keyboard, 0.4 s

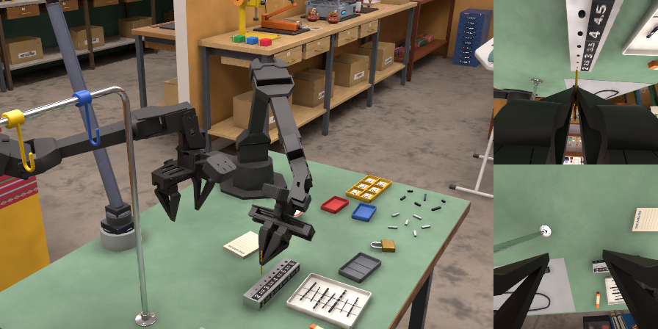R -122 526 966, -4 100 -2, 64 4 77, 66. L 35 647 973, -46 62 -64, 82 1 -57, 2. Camera 734, 0 40 92, 100 0 0

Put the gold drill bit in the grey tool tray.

L> d41 r7 w15 i11 e1 l7 x2
